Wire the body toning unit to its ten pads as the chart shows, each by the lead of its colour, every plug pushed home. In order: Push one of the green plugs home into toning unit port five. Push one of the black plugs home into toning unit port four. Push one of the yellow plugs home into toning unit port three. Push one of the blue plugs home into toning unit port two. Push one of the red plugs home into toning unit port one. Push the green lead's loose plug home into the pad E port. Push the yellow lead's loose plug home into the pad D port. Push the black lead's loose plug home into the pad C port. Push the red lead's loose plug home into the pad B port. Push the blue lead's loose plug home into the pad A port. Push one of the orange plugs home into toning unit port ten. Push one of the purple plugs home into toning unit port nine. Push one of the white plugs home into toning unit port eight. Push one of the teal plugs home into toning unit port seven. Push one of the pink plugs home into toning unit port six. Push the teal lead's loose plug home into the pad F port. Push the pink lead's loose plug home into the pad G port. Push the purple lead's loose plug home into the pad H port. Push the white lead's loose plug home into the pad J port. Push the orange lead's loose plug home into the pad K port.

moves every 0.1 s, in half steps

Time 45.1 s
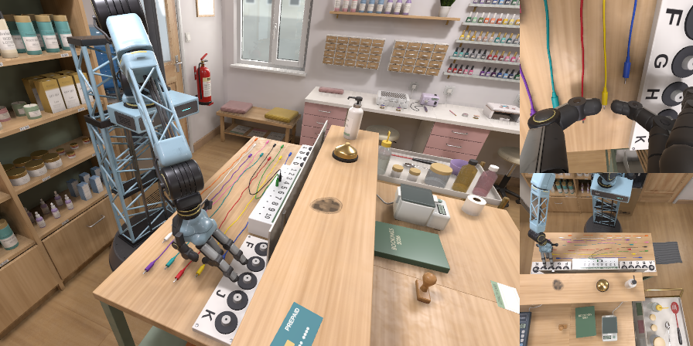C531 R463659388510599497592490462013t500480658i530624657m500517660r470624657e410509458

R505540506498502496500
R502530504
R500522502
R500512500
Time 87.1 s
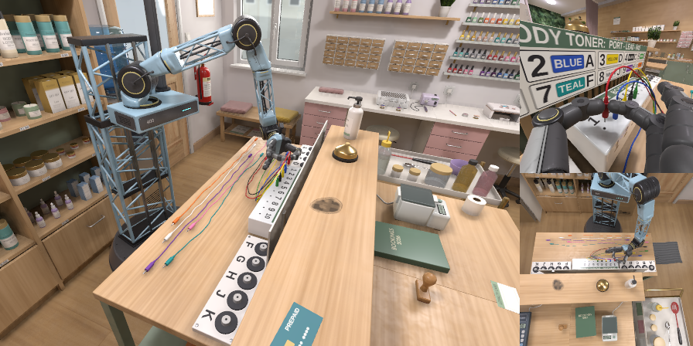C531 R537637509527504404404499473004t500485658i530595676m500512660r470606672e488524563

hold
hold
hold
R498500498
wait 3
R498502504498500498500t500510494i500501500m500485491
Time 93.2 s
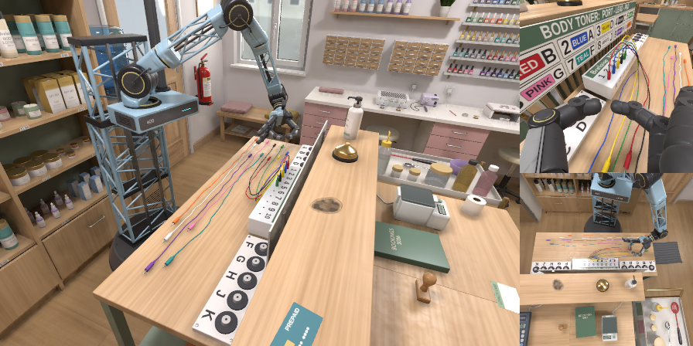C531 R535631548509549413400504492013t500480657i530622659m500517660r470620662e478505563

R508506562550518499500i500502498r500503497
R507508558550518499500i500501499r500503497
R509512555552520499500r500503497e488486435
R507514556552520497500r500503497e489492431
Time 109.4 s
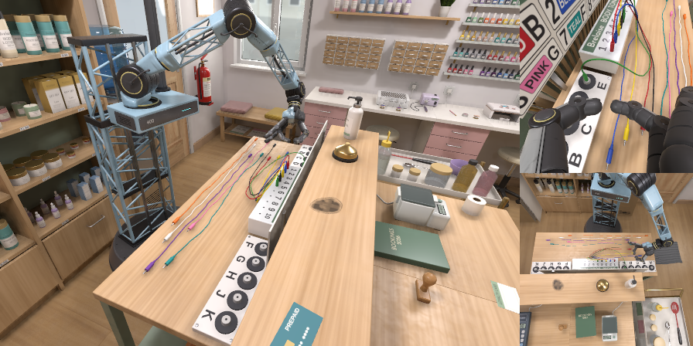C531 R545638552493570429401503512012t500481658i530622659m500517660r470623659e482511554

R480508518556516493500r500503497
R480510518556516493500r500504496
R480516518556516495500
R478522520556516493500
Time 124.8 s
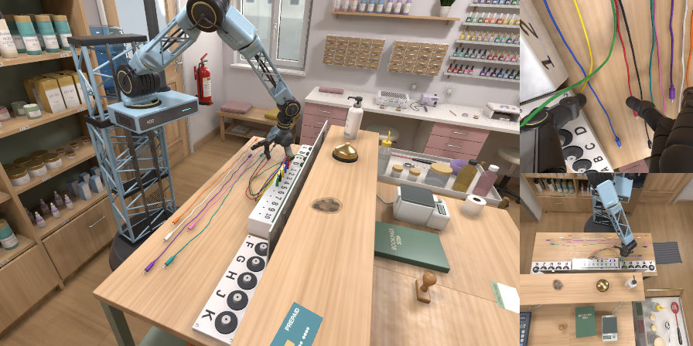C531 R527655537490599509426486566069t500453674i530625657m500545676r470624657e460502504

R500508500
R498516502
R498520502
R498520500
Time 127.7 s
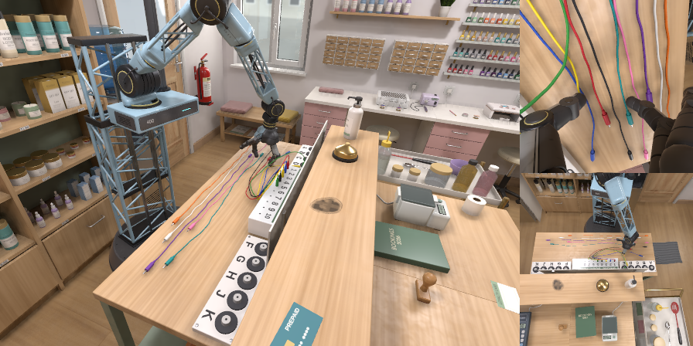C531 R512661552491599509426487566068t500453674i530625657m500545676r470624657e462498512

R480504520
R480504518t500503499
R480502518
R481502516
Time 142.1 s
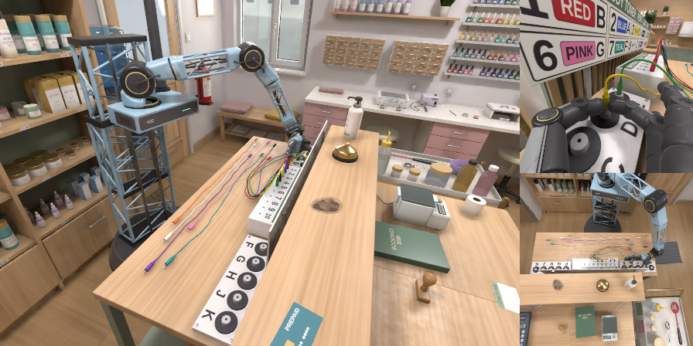C531 R564656543514514402401500486004t500485658i530595676m500512660r470595676e492551591

hold
R500506500t500513491m500480487
R500510500t500514491m500478486
hold
Rt500511493m500483490
R500504500t500504498m500494497
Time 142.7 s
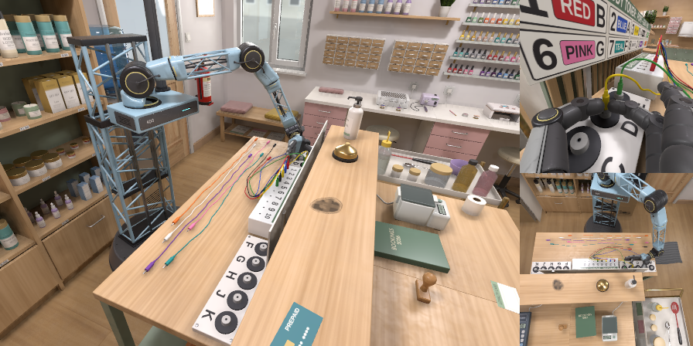C531 R564656543514514402401500486004t500485658i530595676m500512660r470595676e493552591

R502500500t500499500m500500501
R502494496m500501500
R501490492t500498500
R501486488m500502499
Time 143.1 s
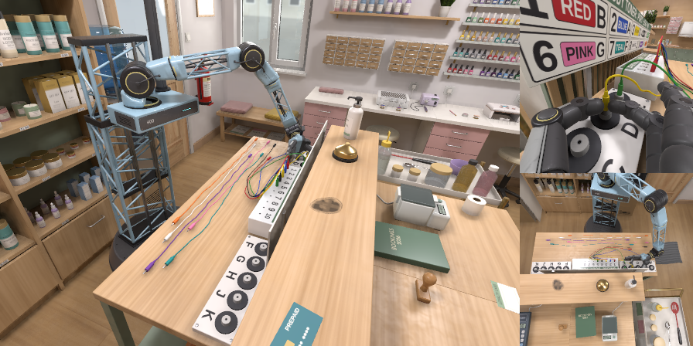C531 R564655543514514402401500486005t500484658i530595676m500512661r470595676e492551591

R501484486t500496500m500504500
R499486488t500495500i500510495m500507500r500510495e501486486
R499492492i500517491r500517491
R500496496t500499500i500517490m500503500r500522486
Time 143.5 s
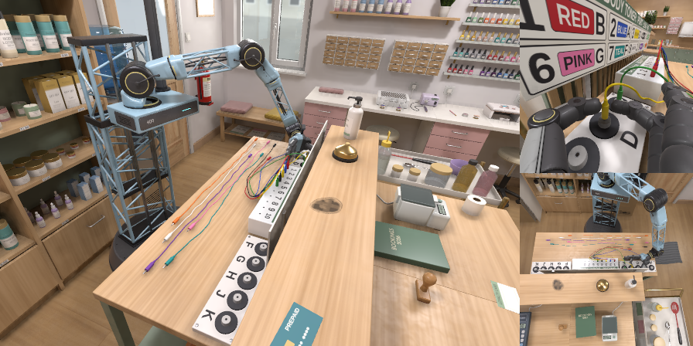C531 R564653540514514402401500486016t500479658i530604672m500518660r470604672e492548589

Ri500513491m500500499
Rt500506500i500514489m500495500r500514489
Rm500495500
Rm500495500
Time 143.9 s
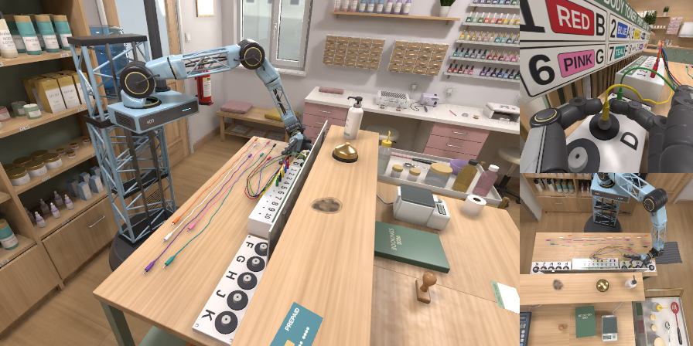C531 R564652540514514402401500486010t500483658i530620662m500516660r470623658e492548589

Rt500499500m500498500
Rt500504497i500501499m500492496r500499501
Rt500509493i500497502m500484490r500495504
Rt500513491i500493506m500479486r500492507
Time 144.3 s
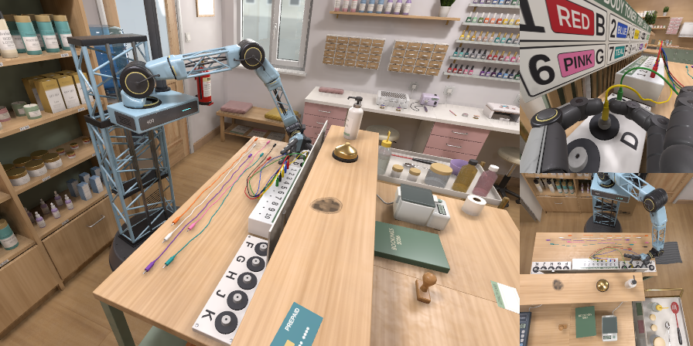C531 R564653540514514402401500486006t500484658i530620661m500513659r470623659e492548589

Ri500492506r500493506
R500502500t500513493i500494504m500480488r500492506
R500508500i500495504r500491506
R498512500i500493505r500493505
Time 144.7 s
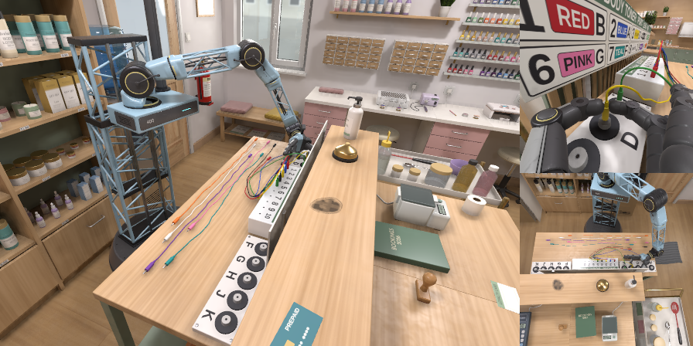C531 R564653540514514402401500486005t500485657i530611668m500513659r470612667e493549589

R498514500i500493505r500492505
R498516500i500497502r500492505
R500518498i500501499r500494503
R500518498r500496502
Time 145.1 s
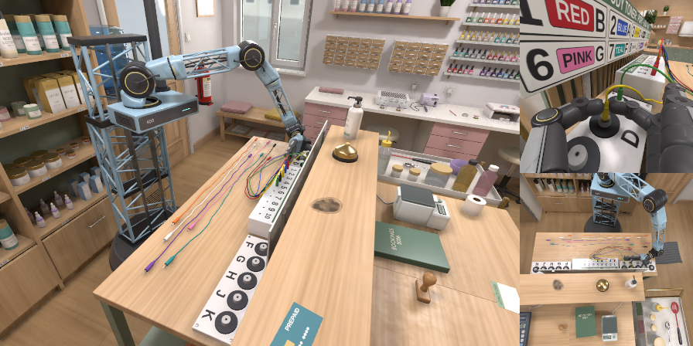C531 R564654540514514402401500486005t500485657i530605672m500513659r470603673e493550589

R498514500r500496502
Rr500495502
R498516500
Rr500496502
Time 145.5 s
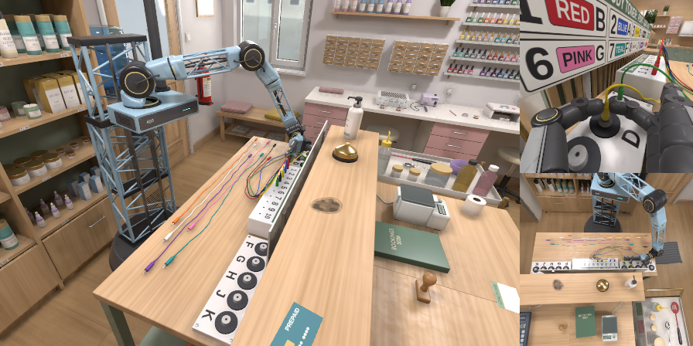C531 R564654540514514402401500486005t500485657i530603673m500513659r470597675e493550589

hold
hold
R498506500t500506497i500502499m500489495r500499500
R498498500t500501500i500501500m500499500r500501499
R498498500t500499500m500500499
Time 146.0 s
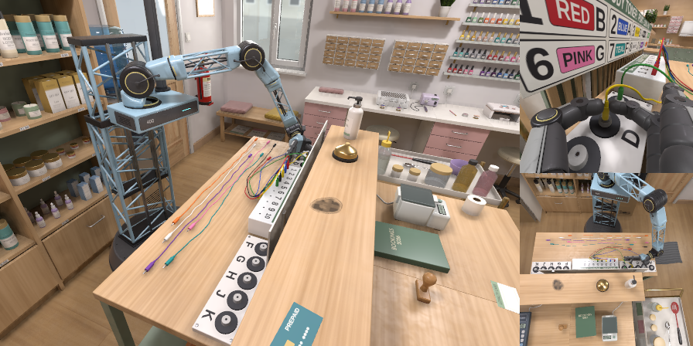C531 R564654540514514402401500486006t500484657i530604673m500514659r470596676e493549589

Rm500500499
Rt500499499i500499501m500500499
Rt500499499i500501499m500501500r500502499
Rt500497500i500502499m500503500r500503499
Rt500497500
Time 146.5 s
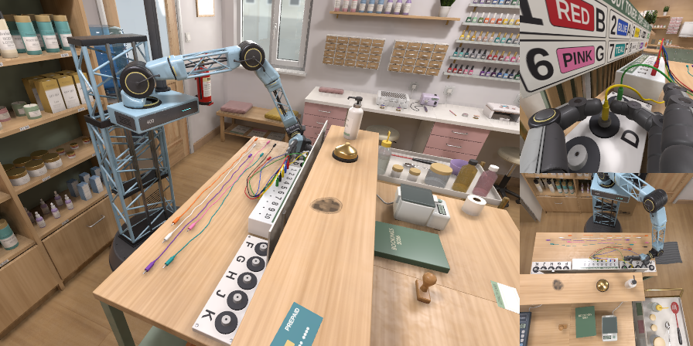C531 R564654540514514402401500486011t500481657i530604673m500516659r470599674e493549589

R498498502i500502499r500502499
R499494508t500499500i500506496r500508495
R498488518i500508494r500516490
R493480531502502500500i500514490m500501501r500516490
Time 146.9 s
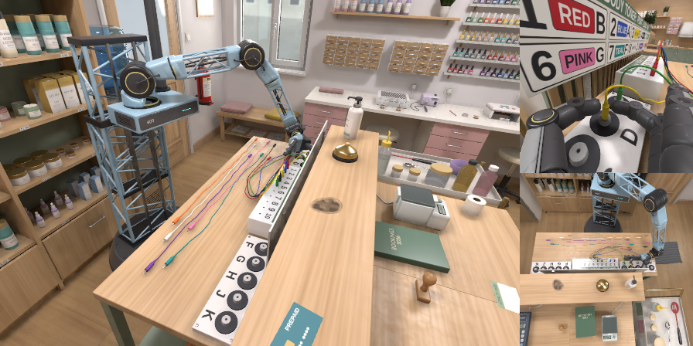C531 R564653542514514402401500486015t500479657i530610669m500518659r470607670e492548590

R488472543504502500500t500500501i500510492r500514490
R478454562512506501500i500508494r500510492
R465440580522510502500i500505496
R458436582534514503500i500505496r500504496
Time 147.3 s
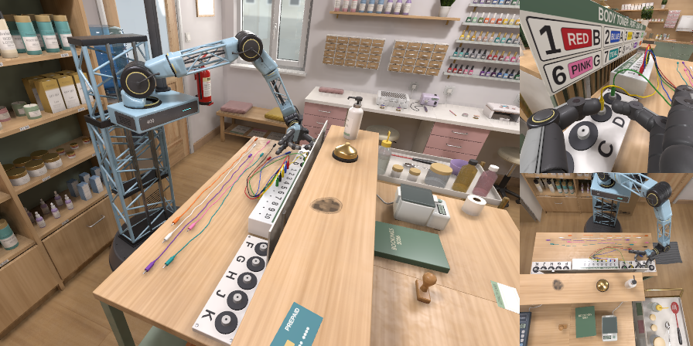C531 R559644555511522403401500489016t500479658i530618663m500518660r470622659e489537593

R457448574542516502500i500507494r500502498e473402464
R461466560548520499500t500502499i500504496m500497499r500500501
R466482549550520499500t500501500i500503497m500499500r500501499
R472492545550520497500t500502499i500501499m500497499r500499501
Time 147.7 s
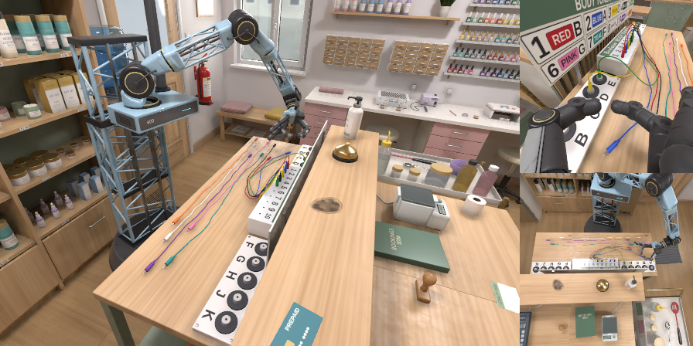C531 R551637568500552414400502501014t500480658i530623658m500517660r470625657e483519584

R474496541550520497500t500501500i500502498m500500501r500501499
R473500537552520497500i500501499m500501500r500503497
R475502534552520495500r500504496
R475506534552520495500
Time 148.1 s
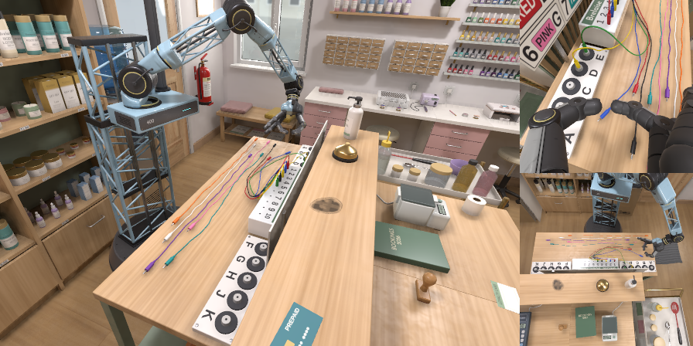C531 R545638577493578437401502514013t500481658i530625657m500517660r470622660e479508571

R477510536552518497500r500504496
R475514536552518497500
R472516539552518495500
R466526545554520495500
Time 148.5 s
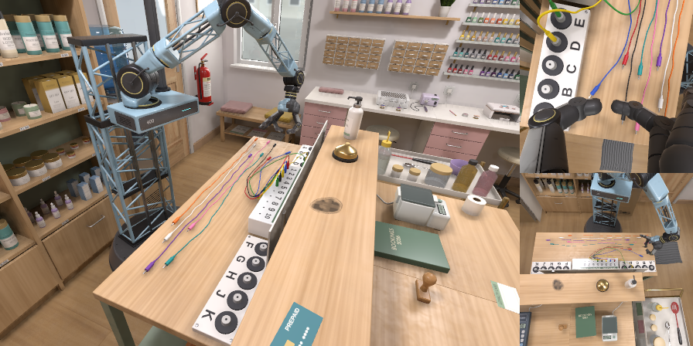C531 R539641586490594469404498527013t500481658i530625657m500518660r470621660e476501556

R464534550552520493500
R464542550542516494500
R466546549532512495500
R474544541522508498500
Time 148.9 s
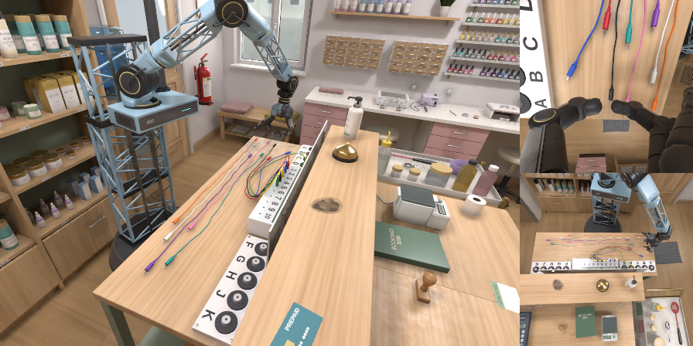C531 R532649597492600497407493536013t500481658i530625657m500518660r470621660e475501545

R483534528514506499500
R489520515
hold
hold
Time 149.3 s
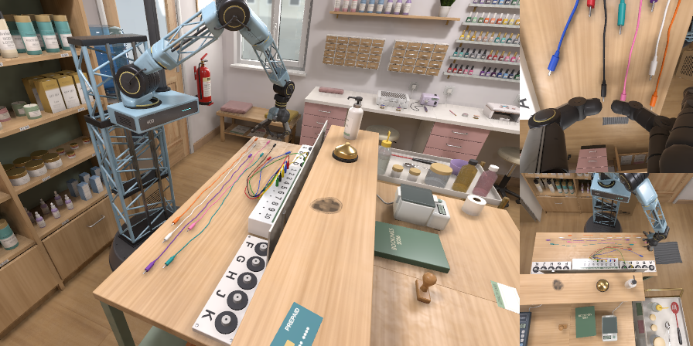C531 R529654601492600503408492538013t500481658i530625657m500518660r470621660e476503544

hold
hold
hold
R497518494
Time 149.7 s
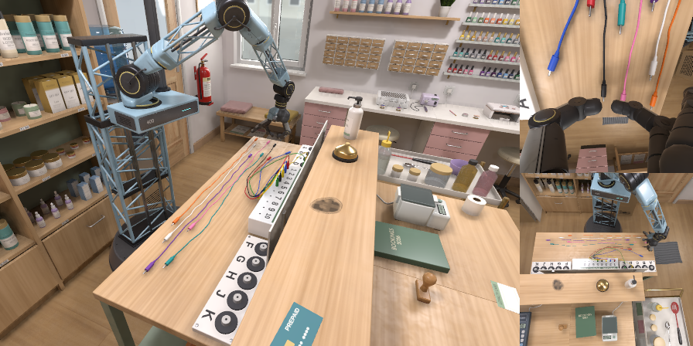C531 R529654601492600504408492538013t500481658i530625657m500518660r470621660e476503543

R495536488
R495546486500502500500
R495542490
R496534496
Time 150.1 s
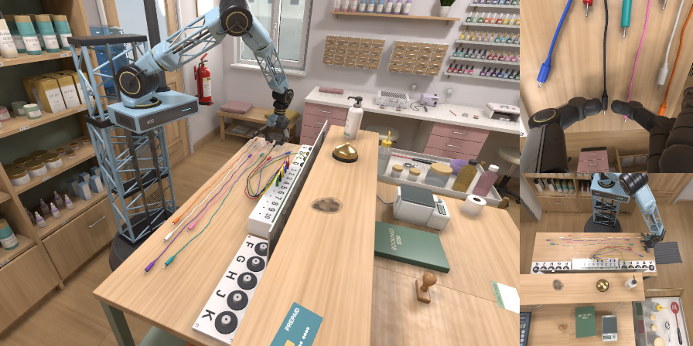C531 R528663599492600504408491539013t500481658i530625657m500518660r470621660e479508543

R498522498
R500510500
hold
hold
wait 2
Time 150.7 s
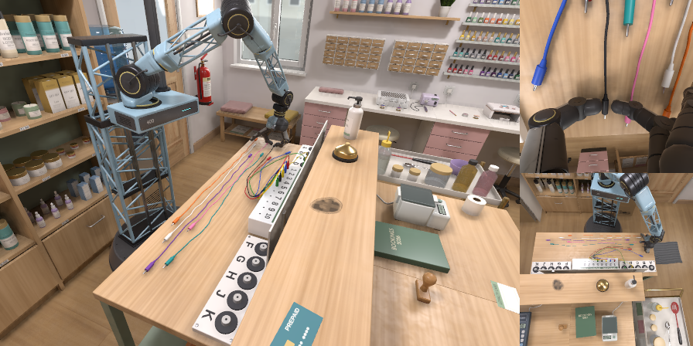C531 R528665599492600504408492539013t500481658i530625657m500518660r470621660e480510544

R500502498
R500504498
R498504500
R498502500
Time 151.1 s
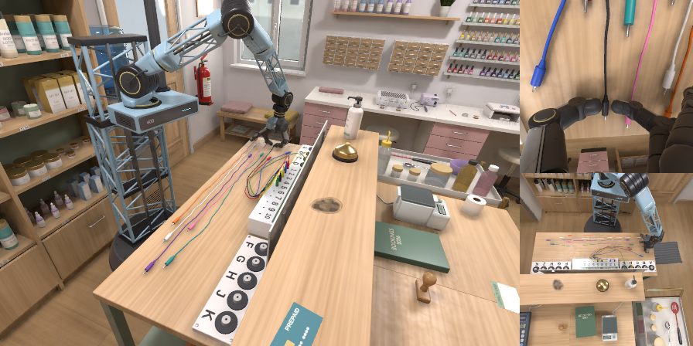C531 R528666599492600504408491539013t500481658i530625657m500518660r470621660e480510544

R500502500
hold
R500502500t500503500m500497500r500503497
Rt500505500m500495500
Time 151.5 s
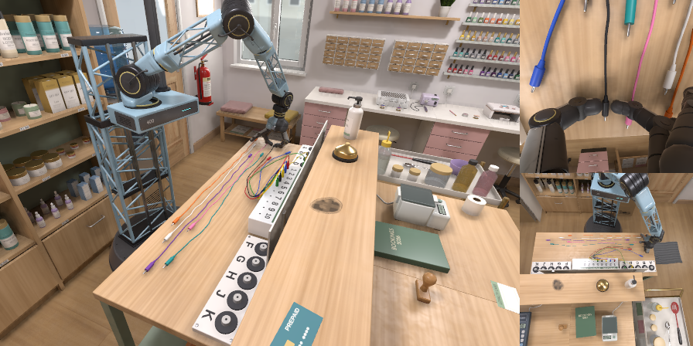C531 R528667599492600504408491539011t500482658i530625657m500516660r470621660e480510544

hold
Rt500504500m500495500
Rt500499500m500495500
Rt500501499i500498501m500496498r500503497
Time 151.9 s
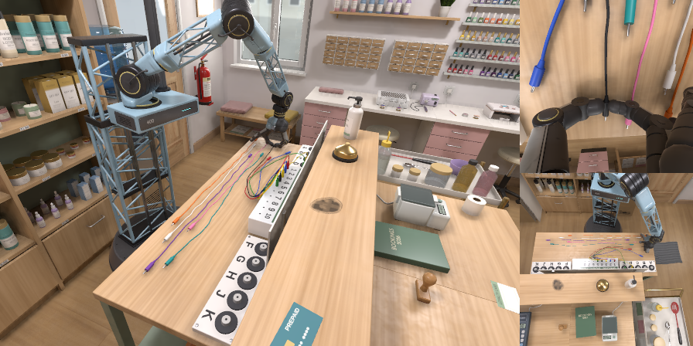C531 R528666599492600504408492539004t500485658i530625657m500513660r470620661e480510544

R500502500t500501498i500494505r500501499
Rt500504498m500496497r500499500
Rt500504498i500496504m500495497r500499500
Ri500494505m500494497r500499500
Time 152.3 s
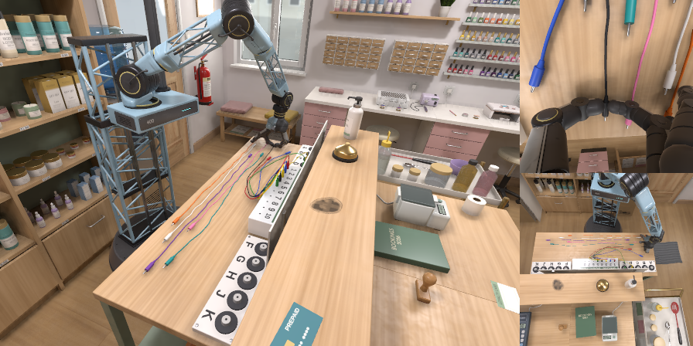C531 R528667599492600504408491539004t500485658i530619662m500512660r470616665e481510544

Rt500505498i500492506m500493497r500500499
Ri500493505r500501500
R500502500i500493505m500492496r500499500
Rt500506497i500493504m500491495r500499501
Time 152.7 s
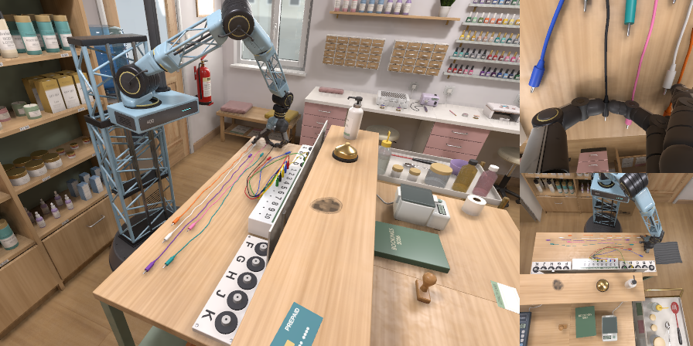C531 R528667599492600504408491539004t500485658i530611668m500512660r470615665e481511543

Ri500493504m500490495r500495504
Rt500507496i500493504m500489494r500492505
Ri500492505r500496503
Rt500508496i500492505m500488493r500496503
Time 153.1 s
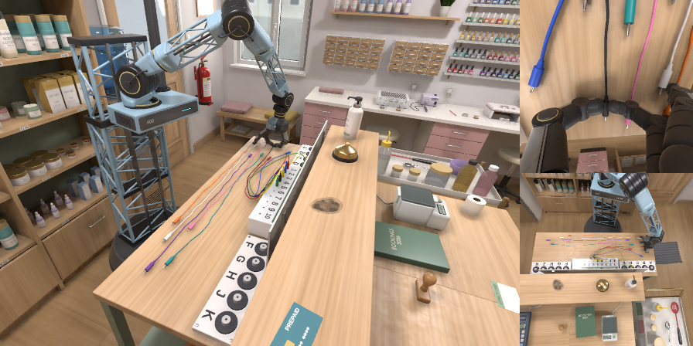C531 R528667599491600504408490539004t500485658i530604672m500512660r470613667e481511543

Ri500492504r500493504
Rm500487493r500495503
Ri500496502
Ri500496502r500492505
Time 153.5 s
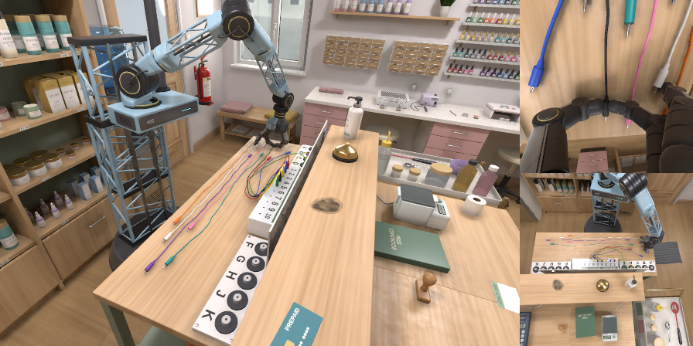C531 R528667599491599505408490539004t500485658i530599674m500512660r470611668e481511543

hold
hold
hold
hold
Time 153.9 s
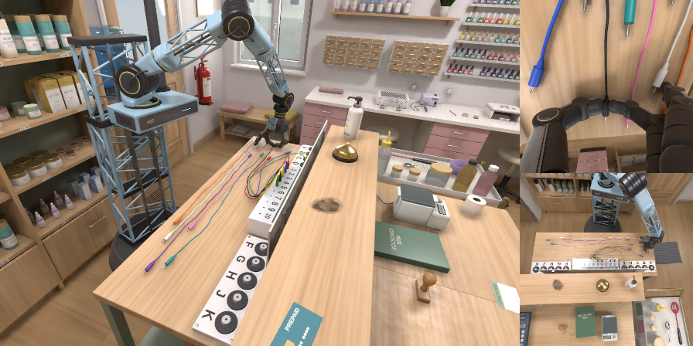C531 R528666599491599505408489539004t500485658i530597675m500512660r470608670e481511542

R500488500
R498474496496498496500
R493442489490496499500r500495503
R490416477484494503500
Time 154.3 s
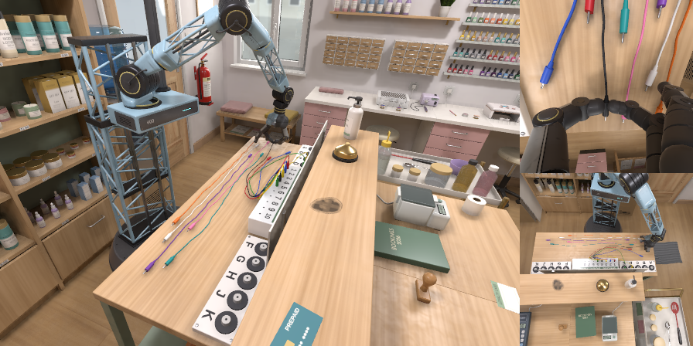C531 R528658597491600501408491538004t500485658i530595676m500512660r470603673e478507543

R494406462474490504500
R501418450463486508500
R513440447455484508500
R521462448451484509500
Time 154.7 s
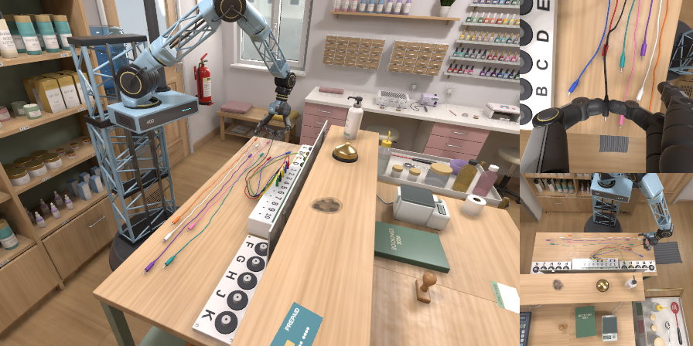C531 R529643587488596474405496530004t500485658i530595676m500512660r470602674e472497551

R527476445449484509500
R529484447448484507500
R531488449448484505500
R529492449448484505500
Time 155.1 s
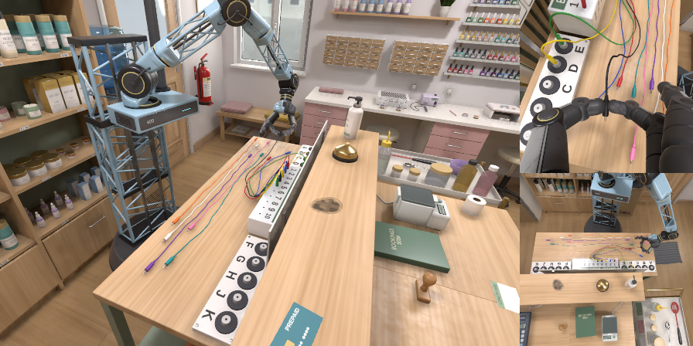C531 R534640576488583446402500521004t500485658i530595676m500512660r470601674e476502565

R531494449448484505500
R533496449448484505500
R536498450448484505500
R540500452448482505500
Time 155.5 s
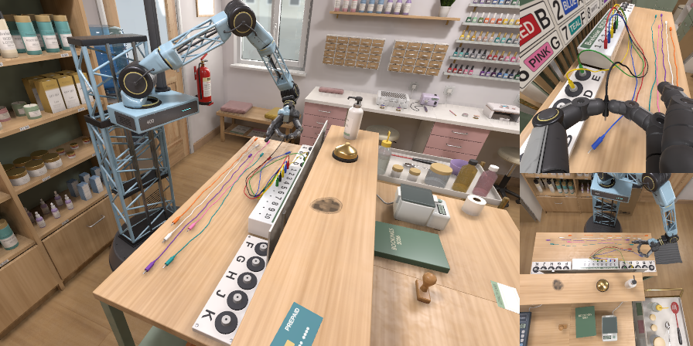C531 R542638564493556417400501508004t500485658i530595676m500512660r470601674e481512578

R544502454448480503500
R550504455450480501500
R563510464454478498500
R574518473458478498500
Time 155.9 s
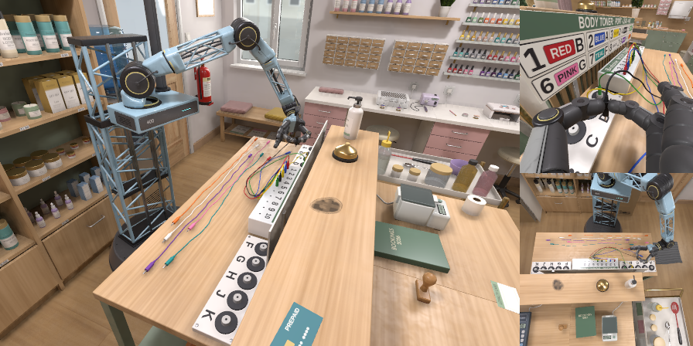C531 R554639555506526404400501494004t500485658i530595676m500512660r470601674e486528590

R573526485468482497500
R566530496480486498500
R552530501490492499500
R539526506494494499500
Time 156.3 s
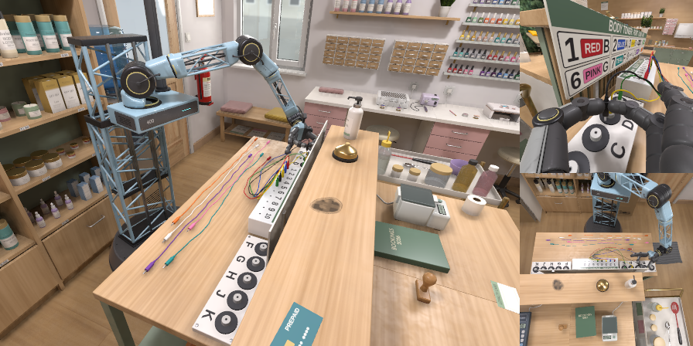C531 R567644555512514402401500488004t500485658i530595676m500512660r470601674e490545596

R527522506
R517516506
R508508501
hold
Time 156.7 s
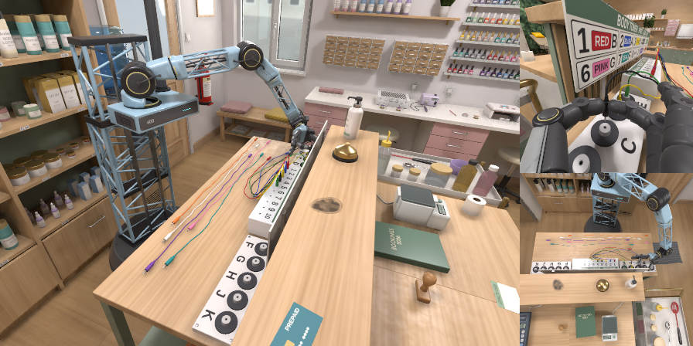C531 R570647556514513402401501486004t500485658i530595676m500512660r470601674e491551597

hold
hold
hold
R500506502t500511493i500501499m500481487e503506492
R498512504t500514491m500476483e503510494
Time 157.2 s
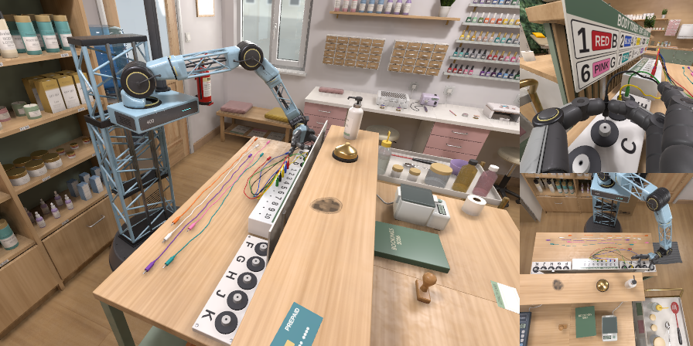C531 R570647556514513402401501486004t500485658i530595676m500512660r470601674e491551596

R498516504502500502500t500515491m500475483
R498514504i500499500
R500510502r500499500
R502508498t500515490i500499501m500475482
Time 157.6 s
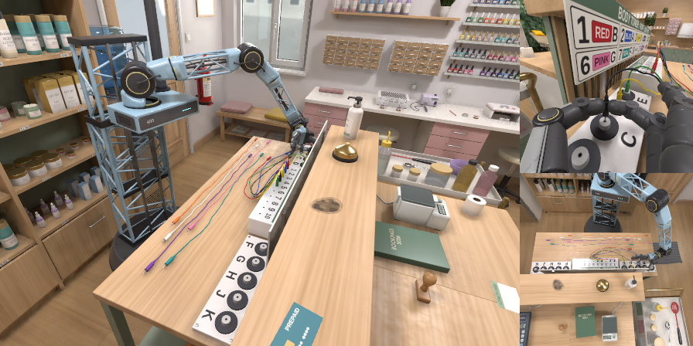C531 R570650557514514402401500486003t500486658i530595676m500512660r470601674e491553596

R502506496
R500508496r500497501
R500506496
R498506498r500496502
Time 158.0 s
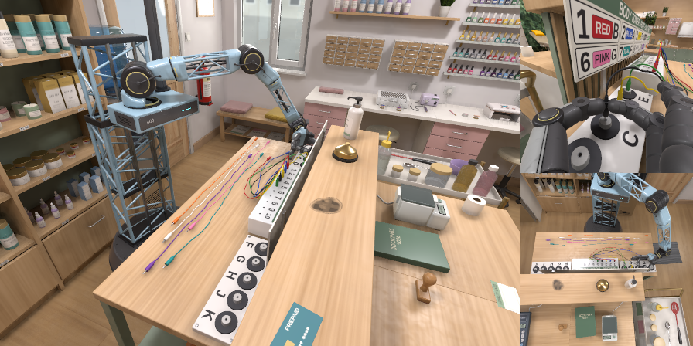C531 R571652556514514402401500486003t500486658i530595676m500512660r470598675e492555596

R498504504
R499504510
R499506512
R499508510
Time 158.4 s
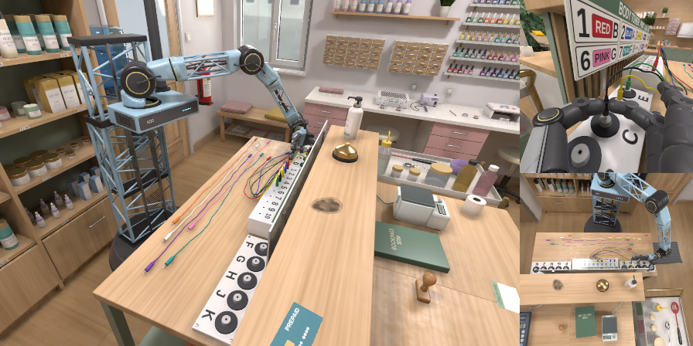C531 R570652557514514402401500486003t500486658i530595676m500513661r470596676e492556597

R499510508
R499510506
R500508504
R500506504
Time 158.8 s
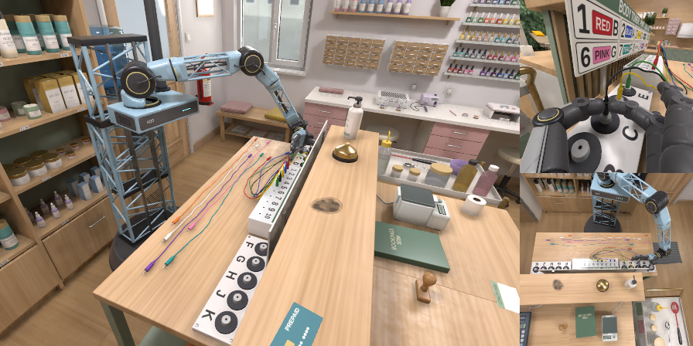C531 R570653557514513402401500486004t500486658i530595676m500513661r470596676e492557597

hold
hold
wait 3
R500508504
R500512504
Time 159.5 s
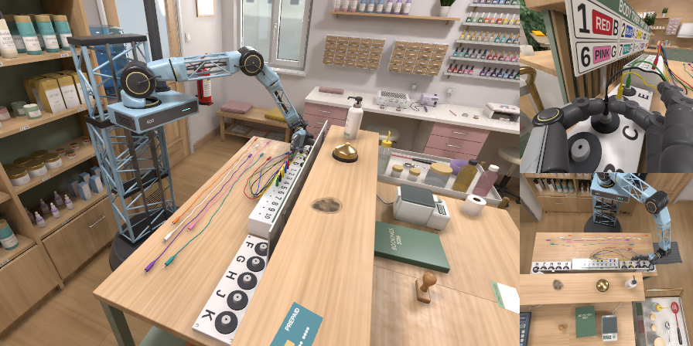C531 R570654557514513402401500486004t500486658i530595676m500513661r470596676e492557597

R500516502
R500518502
R500522502
R498520502
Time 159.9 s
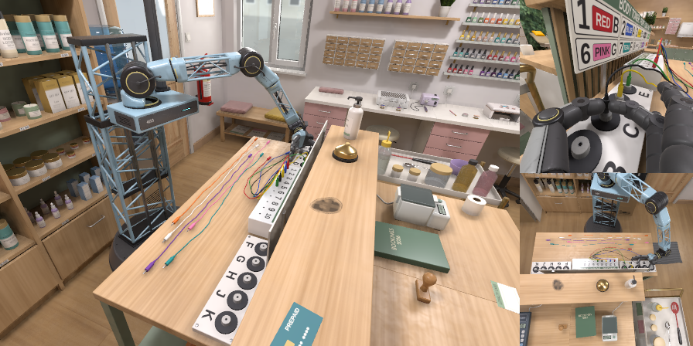C531 R570655558514513402401500486004t500486658i530595676m500513661r470596676e492559597

R500518502
R500514502
hold
hold
